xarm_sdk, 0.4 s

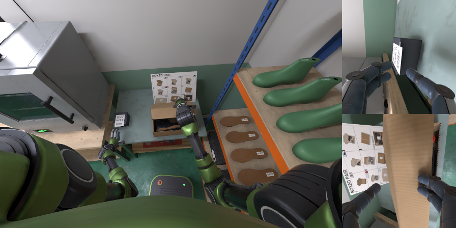R 565 -12 1135, 48 8 -87, -86 -15 -48, 68, tips 0 -43 146, 12 42 147, -12 42 147. L 463 466 895, 95 16 -26, -26 -4 -97, 26, tips 0 22 145, 12 -21 147, -12 -22 147. Base. Camera 101 6 1816, 52 4 -85, 7 -100 0
right.set_servo_cartesian([565.1, -12.3, 1135.0, -151.0, 0.1, -80.2])
right.set_gripper_position(458)
right.move_thumb(0.0, -42.9, 145.7)
right.move_index(11.5, 42.4, 146.5)
right.move_middle(-11.5, 41.9, 146.8)
left.set_servo_cartesian([463.3, 465.8, 894.6, -105.1, 0.0, -80.7])
left.set_gripper_position(177)
left.move_thumb(0.0, 22.2, 145.5)
left.move_index(11.5, -20.7, 146.7)
left.move_middle(-11.5, -21.6, 146.9)
base.move(0.0, 0.0, 0.0)

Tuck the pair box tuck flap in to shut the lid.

right.set_servo_cartesian([551.8, -13.8, 1102.7, -146.6, 0.1, -80.2])
right.set_gripper_position(460)
right.move_thumb(0.0, -43.2, 145.7)
right.move_index(11.5, 42.6, 146.8)
left.set_servo_cartesian([463.1, 465.7, 894.6, -105.1, 0.0, -80.7])
left.set_gripper_position(179)
left.move_thumb(0.0, 22.5, 145.5)
left.move_index(11.5, -20.5, 146.9)
left.move_middle(-11.5, -21.5, 147.0)
base.move(0.1, 0.0, 0.0)
